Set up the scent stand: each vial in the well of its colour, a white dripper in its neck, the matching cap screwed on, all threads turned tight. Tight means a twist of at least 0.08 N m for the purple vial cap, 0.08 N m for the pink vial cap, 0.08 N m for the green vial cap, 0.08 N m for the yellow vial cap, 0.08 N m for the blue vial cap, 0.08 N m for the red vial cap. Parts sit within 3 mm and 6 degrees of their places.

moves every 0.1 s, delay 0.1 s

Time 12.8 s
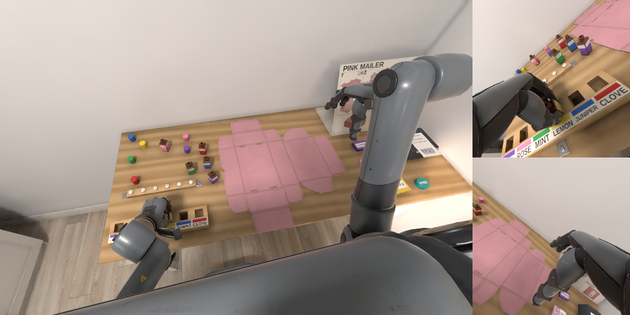C556 R571595349501600500478500597096t517487622i529606623m506607625r482607621e571615271 L441662302500600502519502402026t517474624i526431625m506431625r487458557e421607191

L500472501t500502500i500497500m500497500
L497459509500501500500t500506500i501495500m500495500r500501504
L494453519499503499500i500497500m500497500r500501505
L489461535499505499500r500501505
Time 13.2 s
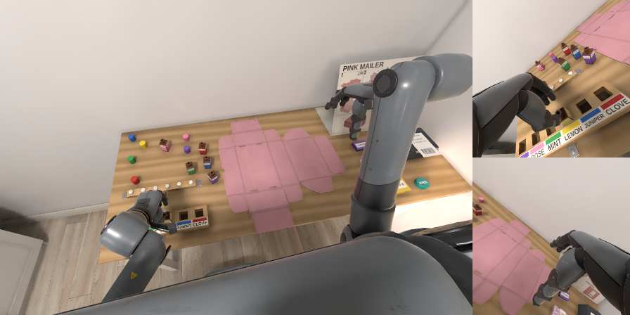C556 R571595350501600500478500597096t517487622i529606623m506607625r482607621e571615271 L440649304500600502518502402034t517477624i526427625m506427625r487459559e419607192

L485474548499505500500r500501506
L483483556499506500500e479508559
L483489557500507500500r500500504
L482494557500508500500
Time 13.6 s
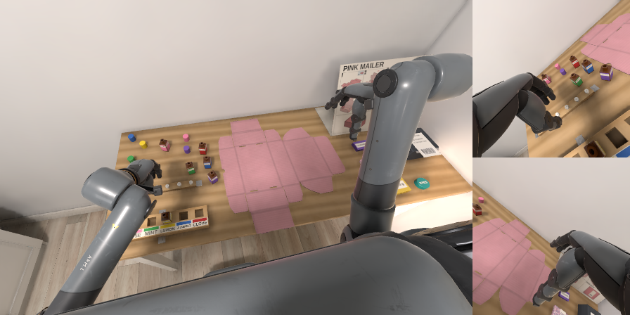C556 R571595349501600500478500597096t517487622i529606623m506607625r482607621e571615271 L434638325500600501509501400037t517480624i526426625m506426625r487460565e411611213

L482498556500508500500
L481502558500508500500
L481505558500508499500
L482510558501507499500
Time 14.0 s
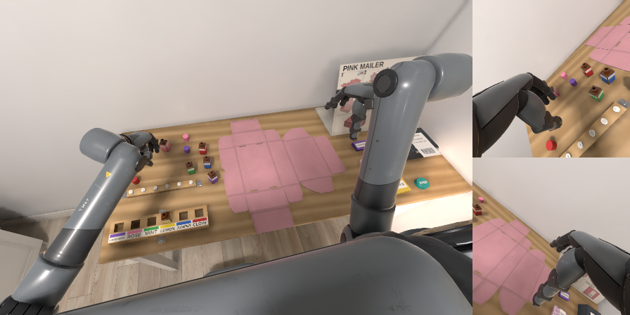C556 R571594350501600500478500597096t517487622i529606623m506607625r482607621e571615271 L426638350501600499497499400037t517480624i526426625m506426625r487460567e406608237

L483514556501507500500
L483520553501506500500
L484524549501505500500
L488526537501504500500
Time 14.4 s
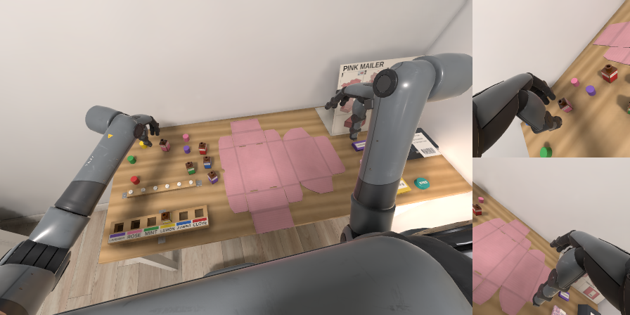C556 R571594349501600500478500597096t517487622i529606623m506607625r482607621e571615271 L419644373502600499487499401037t517480624i526426625m506426625r487459567e406601258

L492523525501503501500
L496515511
R500499499 L499506502
hold
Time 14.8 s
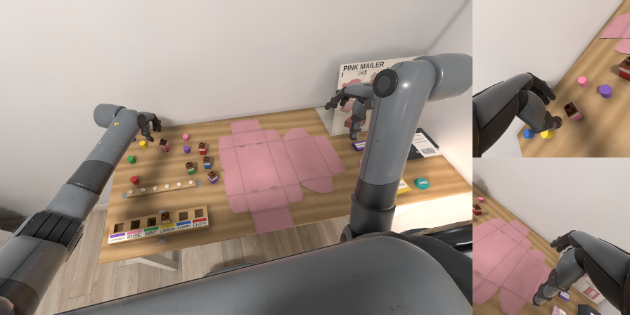C556 R571595349501600500478500597096t517487622i529606623m506607625r482607621e571615270 L416651382501600500483500401037t517480624i526426625m506426625r487459567e410596270

hold
hold
hold
L500501500
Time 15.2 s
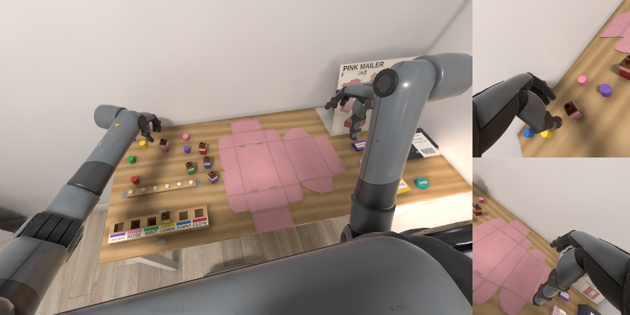C556 R571594349501600500478500597096t517487622i529606623m506607625r482607621e571615271 L416652383501600500483500401037t517480624i526426625m506426625r487459567e410597270

L500501500
L500501500
hold
hold
hold
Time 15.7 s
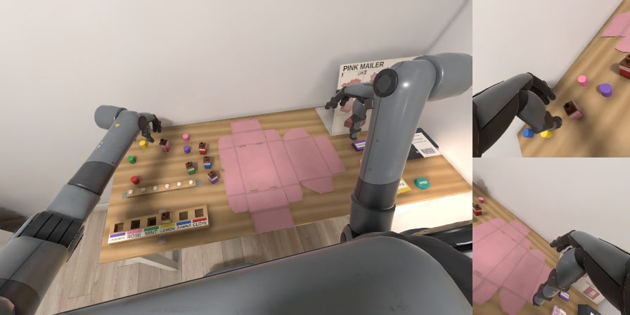C556 R571594350501600500478500597096t517487622i529606623m506607625r482607621e571615271 L416652383501600500483500401037t517480624i526426625m506426625r487459567e411597270

L505506498
L511512497
L514518496
L514521497t500497500i500503500m500503500
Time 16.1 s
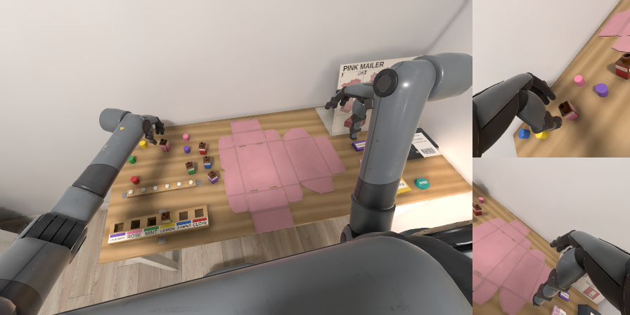C556 R571594350501600500478500597096t517487622i529606623m506607625r482607621e571615271 L419656382501600500484500401037t517480624i526426625m506426625r487459567e412598270

L510521498t500495500i500505500m500505500
L505517499t500495500m500505500
L502509499t500495500i500505500m500506500
Lt500496500i500505500m500506500
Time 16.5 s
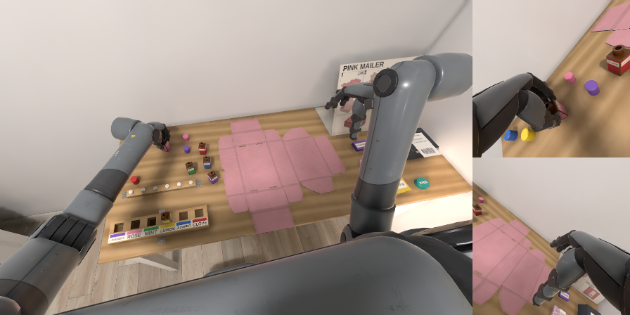C556 R571594349501600500478500597096t517487622i529606623m506607625r482607621e571615271 L422664381501600500484500401028t517476624i526431625m506431625r487459567e415600270

L500500499t500496500i500505500m500506500
Lt500498499i500501500m500502499
Lt501491498i500503499m500503498r500500498
Lt501485496i500505498m500506497r500500497
Lt501484496i500507498m500507497
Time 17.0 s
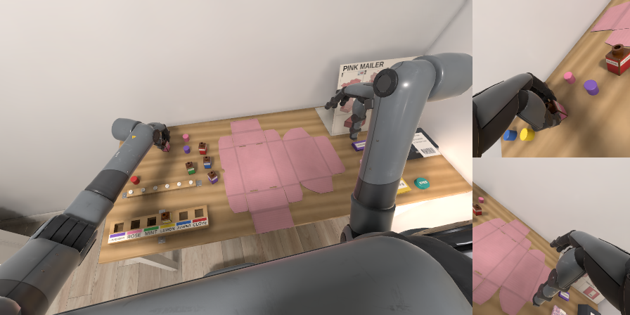C556 R571594349501600500478500597096t517487622i529606623m506607625r482607621e571615271 L422664381501600500484500401024t517474624i525433625m506434625r487459566e415600269

Lt501484496i499508498m500508497r500500497
Lr500500497
hold
L500499501r500500497
L500498501
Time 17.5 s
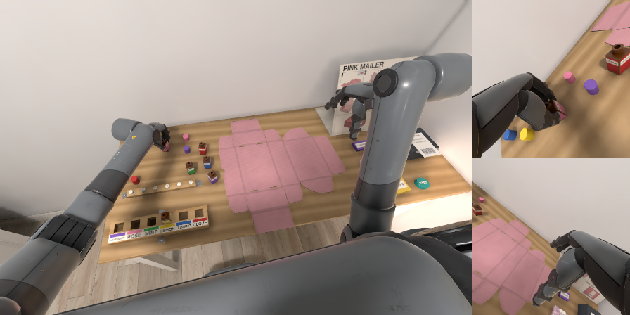C556 R571594349501600500478500597096t517487622i529606623m506607625r482607621e571615271 L422664381501600500484500401023t517473623i525434624m506434625r487459561e415600269

hold
Lr500499497
hold
hold
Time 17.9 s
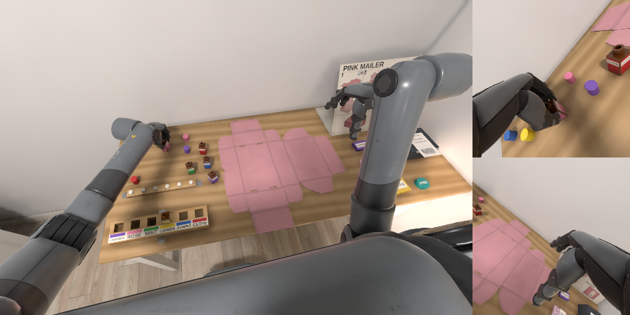C556 R571594349501600500478500597096t517487622i529606623m506607625r482607621e571615271 L422664381501600500484500401023t517473623i525434624m506434625r487459558e415600270

L500489497
L499479491r500499499
L497477473500497500500
L495482454499495500500
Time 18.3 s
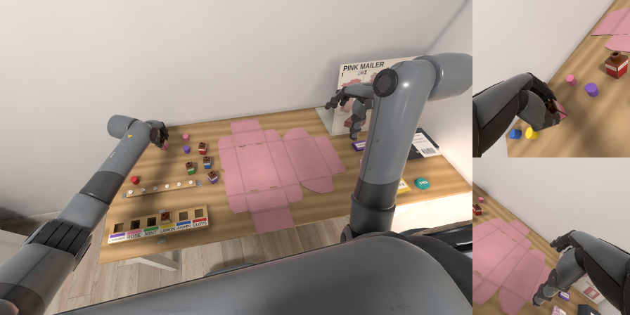C556 R571594349501600500478500597096t517487622i529606623m506607625r482607621e571615271 L422658378501600500484500401023t517473623i525434624m506434625r487458557e413601267

L494488442499494499500
L494492439500493499500
L494495439500492500500
L494496440499492500500
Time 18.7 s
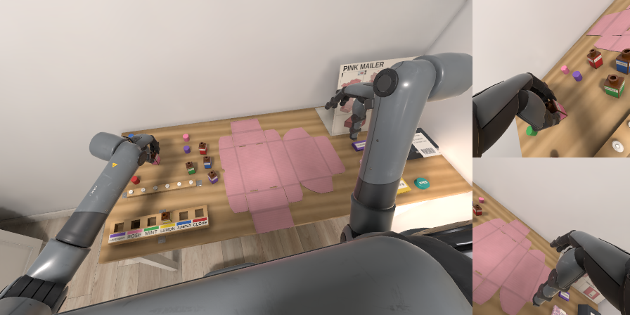C556 R571594350501600500478500597096t517487622i529606623m506607625r482607621e571615271 L420653354501600501494501400023t517473623i525434624m506434625r486457556e407608244

L495498439499491500500
L495499439499491500500
L494500437499492500500
L494501438500492500500
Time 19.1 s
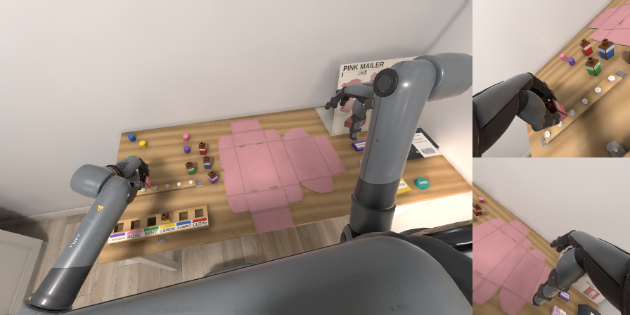C556 R571594349501600500478500597096t517487622i529606623m506607625r482607621e571615271 L418652328501600500507500400023t517473623i525434624m506434625r486457556e407609218

L494502439500493500500
L494504441499494500500
L496507454499495500500
L497508470
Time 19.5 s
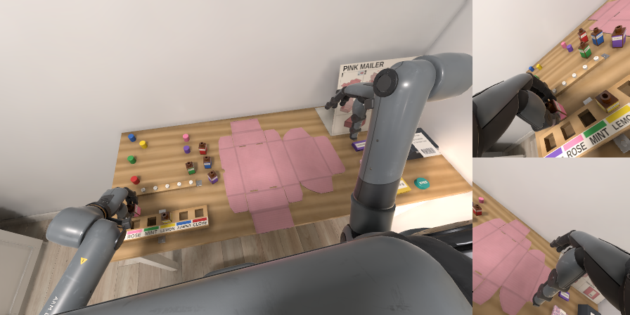C556 R571594350501600500478500597096t517487622i529606623m506607625r482607621e571615271 L415653303501600501517500401023t517473623i525434624m506434625r486457556e413603192

L498506485
hold
L500501500
hold
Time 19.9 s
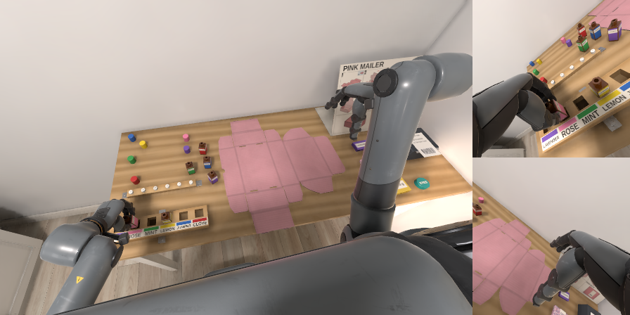C556 R571594349501600500478500597096t517487622i529606623m506607625r482607621e571615271 L414655297501600501518500402023t517473623i525434624m506434625r486457556e416599183

hold
hold
L500501500
L500502500500499500500
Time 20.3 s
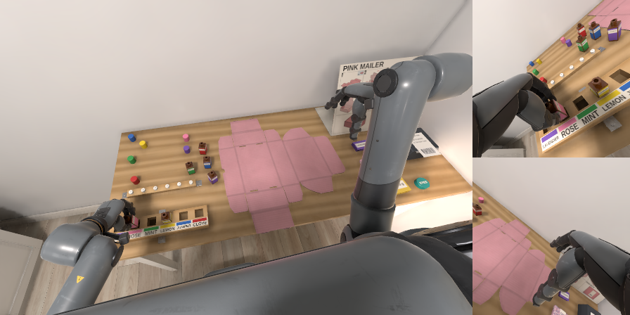C556 R571594350501600500478500597096t517487622i529606623m506607625r482607621e571615271 L415655297501600500518500402023t517473623i525434624m506434625r486457556e416599184

L500504499
L500505499
L500505500
L500505500
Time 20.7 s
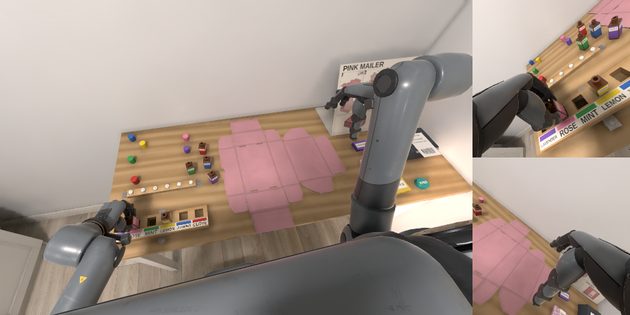C556 R571594349501600500478500597096t517487622i529606623m506607625r482607621e571615271 L414657297501600500519500402023t517473623i525434624m506434625r486457556e417600184

L500506500
L501506500
L501506500
L500505499
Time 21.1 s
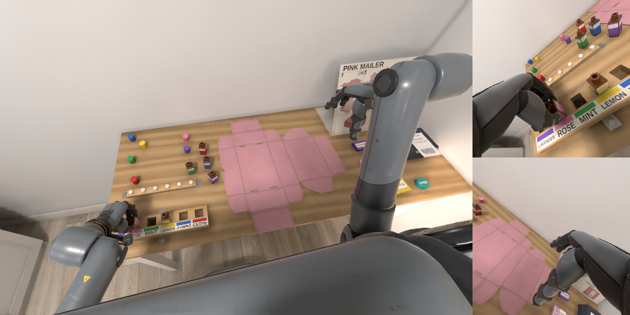C556 R571594349501600500478500597096t517487622i529606623m506607625r482607621e571615271 L415659297501600500519500402023t517473623i525434624m506434625r486457556e418600184

L500505499
L500506500
L500505500t503484496
L500503500
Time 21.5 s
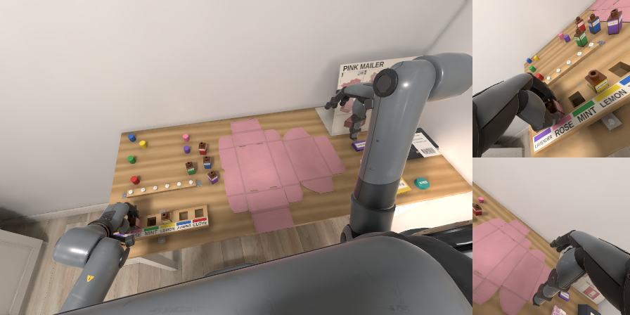C556 R571594349501600500478500597096t517487622i529606623m506607625r482607621e571615271 L415662297501600500519500402023t516473623i525434624m506434625r486457556e418601184

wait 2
L500500499
hold
Lt501488497i500506498m500506498
Lt500496499i500502499m500502499
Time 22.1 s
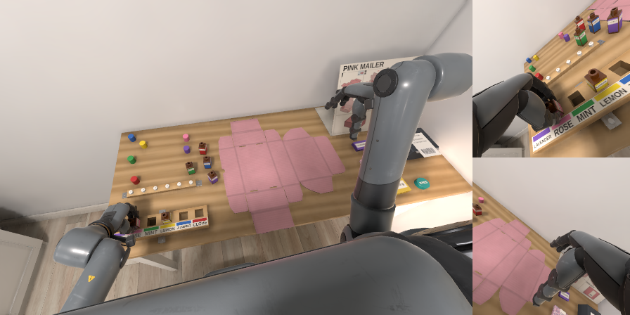C556 R571594349501600500478500597096t517487622i529606623m506607625r482607621e571615271 L415662297501600501519500402023t517473623i525433625m506434625r486457556e418601184

Lt500501500i500499500m500499500
Lt500502500i500499500m500499500
L500497500t500502500i500498500m500498500
L500485500t500502500i500498500m500498500
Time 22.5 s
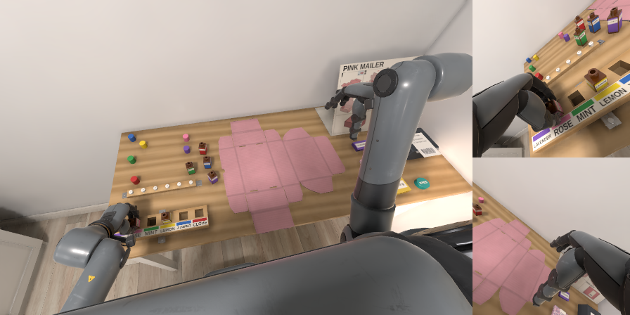C556 R571594349501600500478500597096t517487622i529606623m506607625r482607621e571615271 L415662297501600500519500402027t517475624i525432625m506432625r486457556e418601184

L501470502t500505500i501495500m500494500r500501502
L506458510500501500500r500501505
L511453522500502500500r500501505e481505522
L519462536499503500500i500498500r500501505
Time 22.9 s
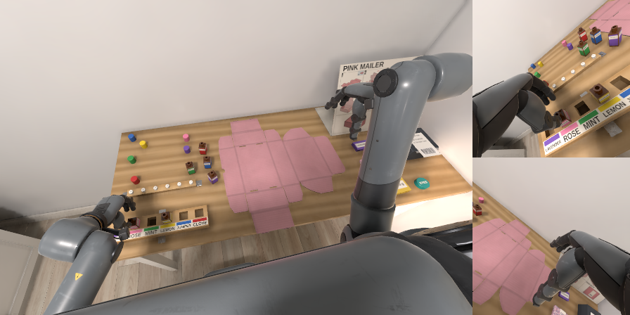C556 R571594350501600500478500597096t517487622i529606623m506607625r482607621e571615271 L416648300501600501518501402036t517479624i526427624m506427625r487459559e416600185

L525475548499504500500r500501505
L529485554500505500500r500501505
L530490556500505500500
L531494556500505500500
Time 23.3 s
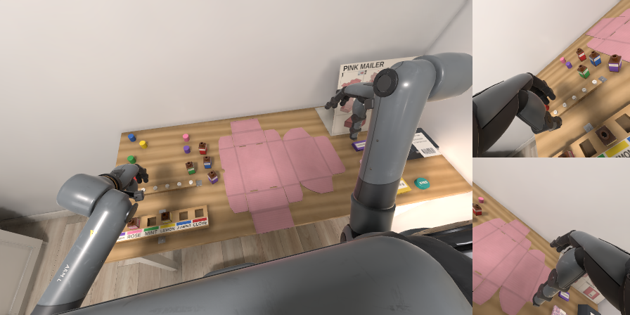C556 R571594349501600500478500597096t517487622i529606623m506607625r482607621e571615271 L427638320501600500512500401038t517480624i526426625m506426625r487460566e410608207

L531498556501505500500
L530502556501506500500
L529505556501506499500
L530509555501505499500
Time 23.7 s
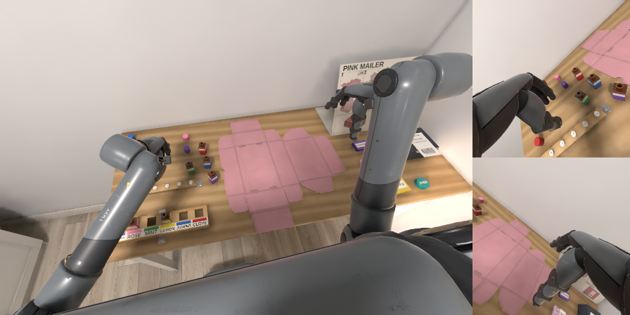C556 R571594349501600500478500597096t517487622i529606623m506607625r482607621e571615271 L440638344501600499504499400038t517480624i526426625m506426625r487460566e412612235

L530513555501504500500
L528518553501504500500
L526523549501504500500
L520525538501503500500
